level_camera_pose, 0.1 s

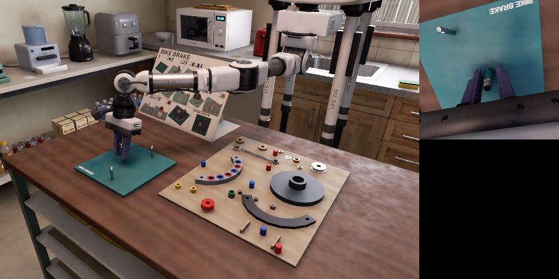R -262 489 826, -11 98 -16, -81 0 58, 24. Base. Camera 536, 1 46 89, 100 -2 0
R434622456489598484419500558024 B500500500

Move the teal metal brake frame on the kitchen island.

R434622456489598484419500558000
